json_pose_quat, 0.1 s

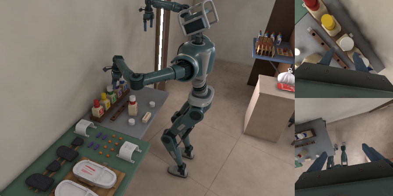R 505 -237 463, 0 0 -100, 0 -100 0, 110. L 541 299 176, 19 14 -97, 62 -78 1, 59. Base. Camera -225 1368 985, 34 -74 -58, -91 -42 1
{"right": {"position": [0.505, -0.237, 0.463], "rotation": [0.000, -1.000, 0.000, 0.000], "gripper": 0.110}, "left": {"position": [0.541, 0.299, 0.176], "rotation": [0.035, -0.937, -0.328, -0.113], "gripper": 0.059}, "base": [0.000, 0.000, 0.000]}

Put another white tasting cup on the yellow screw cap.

{"left": {"position": [0.495, 0.278, 0.157], "rotation": [0.023, -0.940, -0.330, -0.082]}}
